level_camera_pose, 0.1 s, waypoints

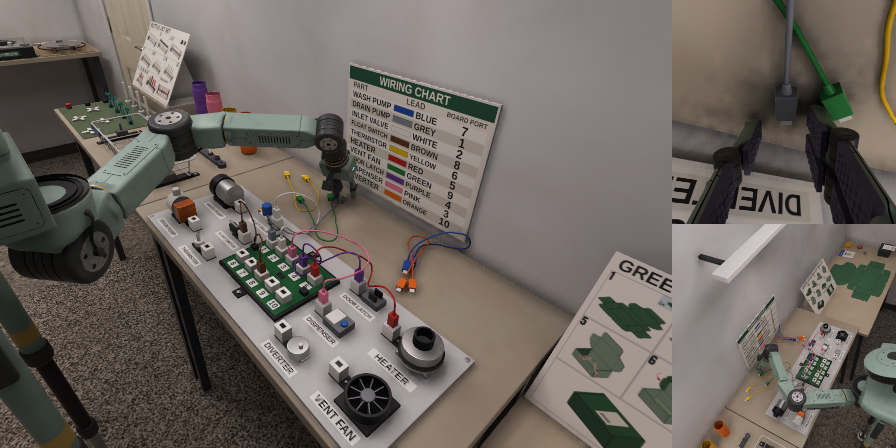R 44 563 987, 20 88 43, -91 1 42, 38. Base. Camera 1450, 2 57 82, 100 -3 0
R511641497520588543409501542038 B500500500

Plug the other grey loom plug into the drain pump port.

R509641493520589542409500542038
